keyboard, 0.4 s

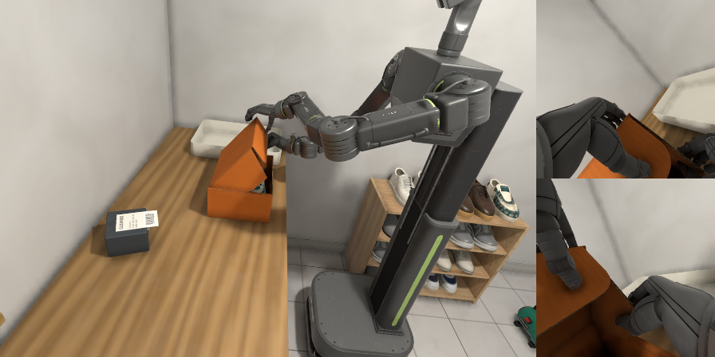R 24 538 1129, -91 37 -18, -28 -22 93, 0, tips 12 32 104, 17 44 106, 3 42 105, -10 38 101, -24 40 92. L 10 439 1097, -37 91 20, 80 42 -42, 65, tips 15 3 104, 17 -74 105, 3 -75 105, -10 -75 102, -23 -77 91. Base. Camera 704, 6 52 85, 99 -11 0

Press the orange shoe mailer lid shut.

L> x5 thumb -1 -6 1
